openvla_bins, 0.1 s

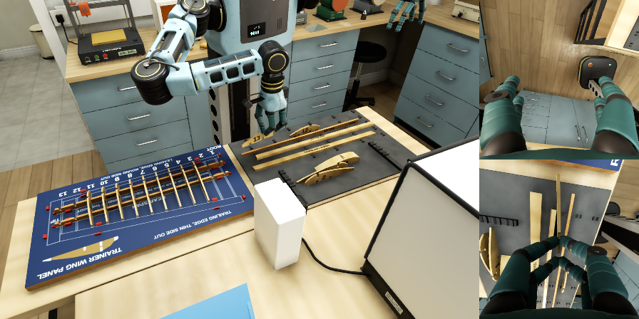R 91 -92 902, 3 75 66, -51 -55 66, 0, tips 18 -7 130, 19 7 131, -19 4 130, -19 -5 130. L 610 -503 1111, 3 75 66, -83 38 -40, 112, tips 19 66 131, 19 -66 131, -19 -66 131, -19 66 131. Base. Camera 1482, -3 -75 -66

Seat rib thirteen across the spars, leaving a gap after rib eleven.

111 133 124 127 119 121 1 128 128 128 128 128 128 128 128 128 128 128 128 128 128 128 128 128 128 255 128 128 128 128 128 128 128 128 128 128 128 128 128 128 128
